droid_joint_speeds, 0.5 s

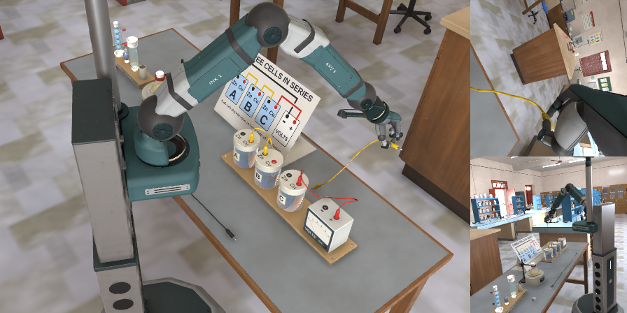R joints 1 40 94 0 -41, 726 -17 329, 24 -39 -89, 86 51 0, 1, tips 18 34 106, 18 56 108, 6 45 63. Torso joints 827. Base. Camera -8 -966 1293, 19 70 -69, 97 -22 5

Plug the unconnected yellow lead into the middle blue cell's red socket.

[-0.17, -0.41, 0.24, 0.16, 0.00, 1.00, 0.000, 0.000, 0.000, 0.000, 0.000, 0.000, 0.000, 0.000, 0.000, 0.000, 0.000, 0.000, 0.000]
